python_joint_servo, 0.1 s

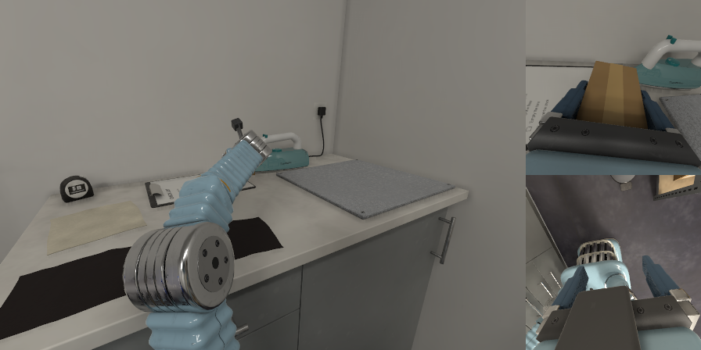R joints -25 10 -1 68 -19 109 18, 424 -202 914, 0 0 -100, 0 -100 0, 94. L joints 5 -6 -35 74 -64 39 -131, 314 773 991, 25 90 -34, 96 -27 1, 82. Torso joints 236. Camera 17 83 1184, 46 83 -31, 87 -48 0
right.servo_j([-0.429, 0.170, -0.023, 1.189, -0.335, 1.908, 0.314])
right.gripper.move(0.094)
left.servo_j([0.096, -0.112, -0.614, 1.283, -1.114, 0.689, -2.294])
left.gripper.move(0.082)
torso.move(0.236)

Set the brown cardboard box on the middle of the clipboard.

left.servo_j([0.145, -0.081, -0.735, 1.223, -0.980, 0.629, -2.381])
left.gripper.move(0.066)
